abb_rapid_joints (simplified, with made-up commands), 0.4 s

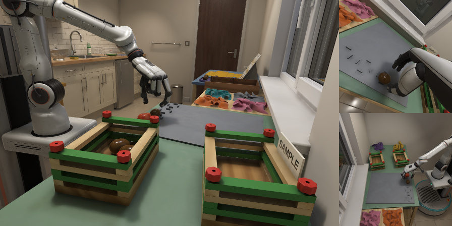R joints -16 -14 126 -38 44 32, 527 92 94, 0 -1 -100, 98 -18 0, 62, tips 21 25 177, 34 109 178, 9 108 178, -14 57 93, -30 56 85. Torso joints 348. Base. Camera 765 -777 347, -18 93 -32, 98 20 4
MoveAbsJ [-16.3,-14.5,126.2,-38.3,43.6,32.0], v10, fine, tool0;
g_MoveTo 62.0;
Set_thumb [20.9,25.2,176.6];
Set_index [34.0,108.7,178.2];
Set_middle [8.9,108.3,177.8];
Set_ring [-13.9,57.2,93.4];
Set_little [-30.0,55.6,84.6];
Set_torso [347.5];
Set_base [0.0,0.0,0.0];

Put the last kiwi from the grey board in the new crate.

MoveAbsJ [-17.7,-13.2,126.8,-38.5,41.5,34.4], v50, fine, tool0;
g_MoveTo 62.3;
Set_thumb [21.0,25.0,176.6];
Set_middle [8.9,108.9,177.8];
Set_ring [-13.9,57.2,93.6];
Set_little [-30.4,55.2,84.2];
Set_base [-0.1,0.0,0.0];
